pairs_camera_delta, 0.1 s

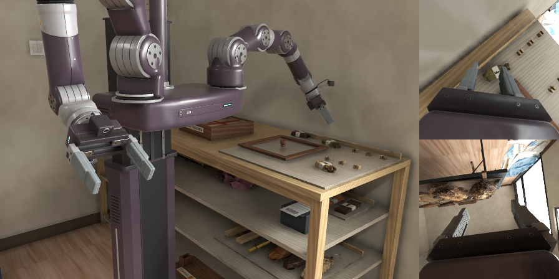R -150 63 636, 59 65 -49, 72 -15 68, 94. L 530 -90 1646, 55 83 9, -21 24 -95, 48. Base. Camera 1277, 1 -97 -25

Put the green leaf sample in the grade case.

R: position x=+0 y=+0 z=+0 rotation rx=+0.1 ry=+0.0 rz=+0.0 | L: position x=-1 y=-1 z=+0 rotation rx=+0.0 ry=+0.0 rz=-0.1 | base forward=+0 left=+2 turn_left=-1.1
